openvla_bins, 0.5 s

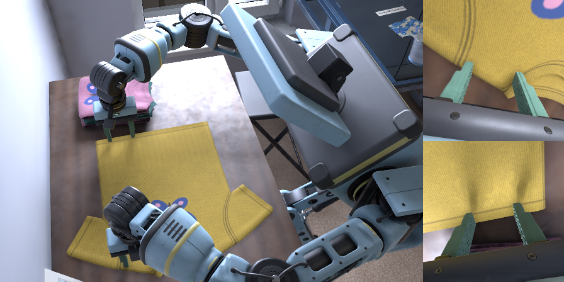R -259 -18 1273, -1 66 75, -97 18 -17, 54. L -165 271 1032, 0 66 76, 97 -18 16, 56. Base. Camera 985, 0 -65 -76

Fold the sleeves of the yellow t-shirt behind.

128 130 130 128 128 128 125 128 130 131 128 128 128 130 128 128 128
